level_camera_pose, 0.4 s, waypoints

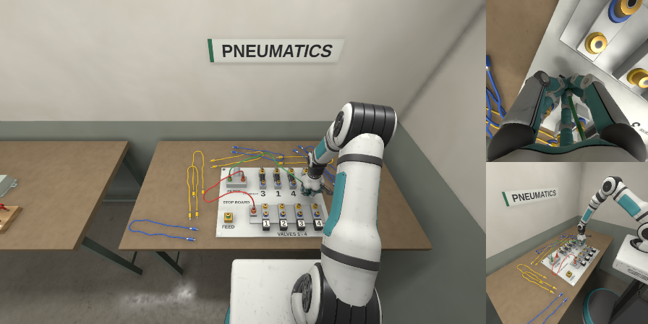R 338 885 531, 12 99 -4, -93 12 36, 9, tips 0 -9 142, 9 -3 145, 10 10 143, -10 10 144, -9 -3 144. Base. Camera 933, 0 77 64, 100 0 0
R585721383512599496407512536009t500500500i500500500m500500500r500500500l500500500 B500500500

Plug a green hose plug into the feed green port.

R585715383511599496407512536000t500510494i476508482m486485487r514484486l523507483
